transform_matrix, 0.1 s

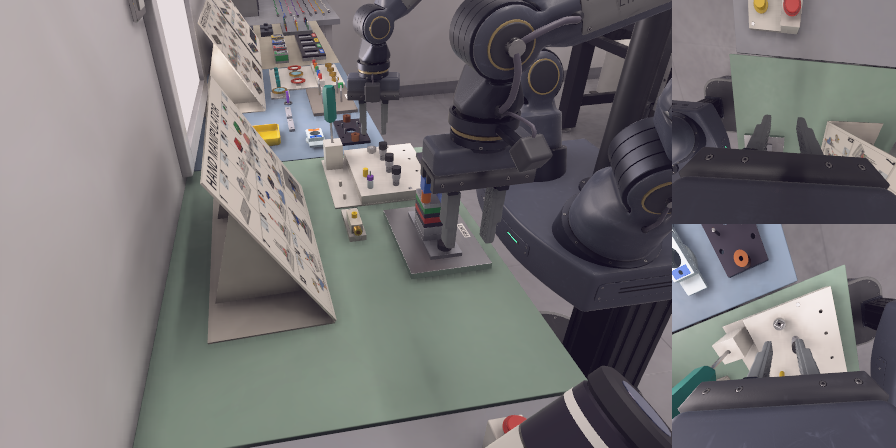R 371 -269 874, -1 0 -100, -97 26 1, 33. L 380 305 983, 0 0 -100, 100 0 0, 36. Base. Camera 587 753 1323, -10 -82 -56, -99 14 -4
right matrix: -0.259 -0.966 -0.006 0.371 -0.966 0.259 0.002 -0.269 0.000 0.006 -1.000 0.874; gripper: 0.033
left matrix: -0.005 1.000 -0.001 0.380 1.000 0.005 -0.004 0.305 -0.004 -0.001 -1.000 0.983; gripper: 0.036
base: 0.000 0.000 0.000

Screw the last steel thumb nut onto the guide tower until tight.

right matrix: -0.254 -0.967 -0.002 0.372 -0.967 0.254 -0.004 -0.288 0.005 0.001 -1.000 0.845
left matrix: -0.005 1.000 -0.001 0.380 1.000 0.005 -0.005 0.305 -0.005 -0.001 -1.000 0.983
